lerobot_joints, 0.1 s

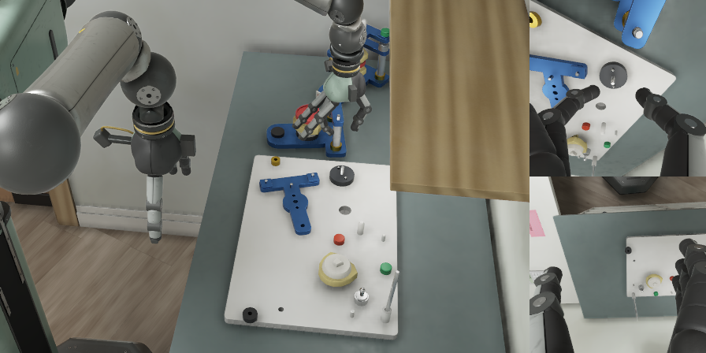R joints 131 37 -104 139 -72 30 103, 351 -134 379, 0 0 -100, 0 100 0, 126, tips 0 -75 145, 23 74 147, 0 74 147, -23 74 147. L joints 91 37 -115 59 -65 17 -43, 646 352 138, 3 -10 -100, 94 35 -1, 40, tips 0 30 145, 23 -103 129, 0 -28 146, -23 -103 129. Torso joints 896. Base. Camera 585 -939 1223, -6 72 -70, 100 9 0
{"right_j1.pos": 131.3, "right_j2.pos": 36.6, "right_j3.pos": -104.5, "right_j4.pos": 138.8, "right_j5.pos": -71.9, "right_j6.pos": 29.6, "right_j7.pos": 102.8, "right_grip.pos": 100, "right_thumb_x.pos": 0.0, "right_thumb_y.pos": -75.3, "right_thumb_z.pos": 145.1, "right_index_x.pos": 23.0, "right_index_y.pos": 73.6, "right_index_z.pos": 146.7, "right_middle_x.pos": 0.0, "right_middle_y.pos": 73.6, "right_middle_z.pos": 146.7, "right_ring_x.pos": -23.0, "right_ring_y.pos": 73.6, "right_ring_z.pos": 146.7, "left_j1.pos": 90.5, "left_j2.pos": 37.0, "left_j3.pos": -115.0, "left_j4.pos": 59.4, "left_j5.pos": -64.7, "left_j6.pos": 16.8, "left_j7.pos": -43.5, "left_grip.pos": 32, "left_thumb_x.pos": 0.0, "left_thumb_y.pos": 29.8, "left_thumb_z.pos": 144.5, "left_index_x.pos": 23.0, "left_index_y.pos": -102.7, "left_index_z.pos": 129.1, "left_middle_x.pos": 0.0, "left_middle_y.pos": -28.0, "left_middle_z.pos": 146.1, "left_ring_x.pos": -23.0, "left_ring_y.pos": -102.7, "left_ring_z.pos": 129.0, "t1.pos": 896.1, "forward.pos": 0.0, "left.pos": 0.0, "turn_left.pos": 0.0}

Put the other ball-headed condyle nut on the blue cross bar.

{"right_j1.pos": 131.3, "right_j2.pos": 36.6, "right_j3.pos": -104.4, "right_j4.pos": 138.9, "right_j5.pos": -71.8, "right_j6.pos": 29.6, "right_j7.pos": 102.8, "right_grip.pos": 100, "right_thumb_x.pos": 0.0, "right_thumb_y.pos": -75.3, "right_thumb_z.pos": 145.1, "right_index_x.pos": 23.0, "right_index_y.pos": 73.6, "right_index_z.pos": 146.8, "right_middle_x.pos": 0.0, "right_middle_y.pos": 73.6, "right_middle_z.pos": 146.8, "right_ring_x.pos": -23.0, "right_ring_y.pos": 73.6, "right_ring_z.pos": 146.8, "left_j1.pos": 88.8, "left_j2.pos": 34.6, "left_j3.pos": -111.5, "left_j4.pos": 61.9, "left_j5.pos": -63.3, "left_j6.pos": 14.6, "left_j7.pos": -38.2, "left_grip.pos": 32, "left_thumb_x.pos": 0.0, "left_thumb_y.pos": 30.6, "left_thumb_z.pos": 144.4, "left_index_x.pos": 23.0, "left_index_y.pos": -102.8, "left_index_z.pos": 129.3, "left_middle_x.pos": 0.0, "left_middle_y.pos": -29.0, "left_middle_z.pos": 146.0, "left_ring_x.pos": -23.0, "left_ring_y.pos": -103.0, "left_ring_z.pos": 128.6, "t1.pos": 896.1, "forward.pos": 0.0, "left.pos": 0.1, "turn_left.pos": 0.0}
